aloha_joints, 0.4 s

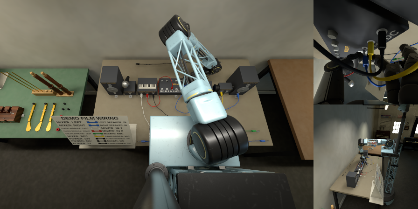R joints -17 88 -45 101 87 89 77, 545 -15 83, -23 67 -71, -94 -34 -2, 6, tips 0 -18 174, 30 95 176, 0 12 178, -30 95 176. Torso joints 780. Base. Head 0 69. Camera -4 203 1105, 36 0 -93, 0 -100 0
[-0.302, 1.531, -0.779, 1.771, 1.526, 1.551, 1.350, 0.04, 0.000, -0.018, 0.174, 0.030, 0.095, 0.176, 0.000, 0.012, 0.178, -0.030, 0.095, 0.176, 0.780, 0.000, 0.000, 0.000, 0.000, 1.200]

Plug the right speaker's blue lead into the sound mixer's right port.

[-0.309, 1.521, -0.781, 1.783, 1.523, 1.545, 1.352, 0.00, 0.000, 0.009, 0.161, 0.030, 0.095, 0.176, 0.000, -0.031, 0.150, -0.030, 0.094, 0.176, 0.780, 0.000, 0.000, 0.000, 0.000, 1.198]
